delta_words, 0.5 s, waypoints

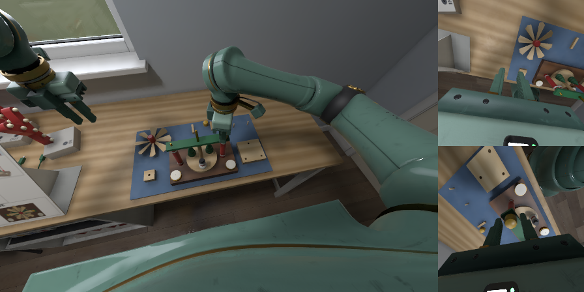R 16 380 278, 1 100 0, -15 1 -99, 38. L -377 309 279, 0 100 0, 98 0 21, 26. Base. Camera 569, 0 85 52, 100 0 0

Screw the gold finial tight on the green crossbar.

R right 0 cw 2 close 38 L near 1 cw 1 B500500500
